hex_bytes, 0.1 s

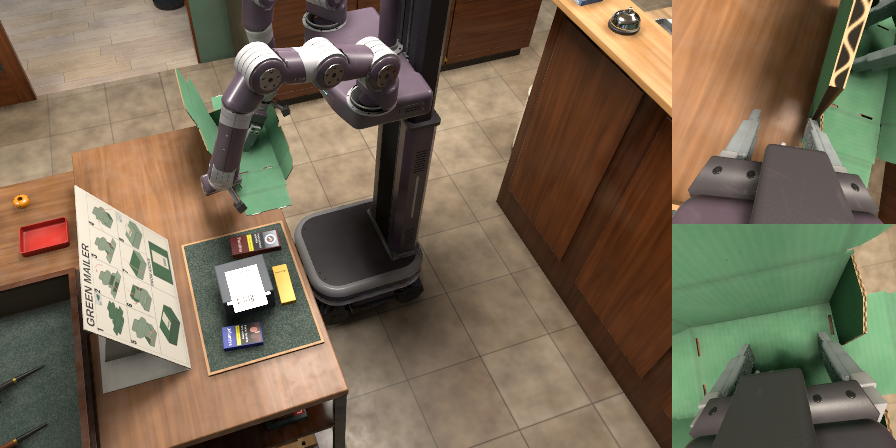R -280 1250 1342, -45 88 -14, -31 0 95, 92. L -315 1226 1121, -23 81 53, 90 -4 44, 64. Base. Camera 1270, 0 78 63, 100 0 0

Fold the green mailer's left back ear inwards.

80080080080080080004082885C82A7C187984C3E6800800800
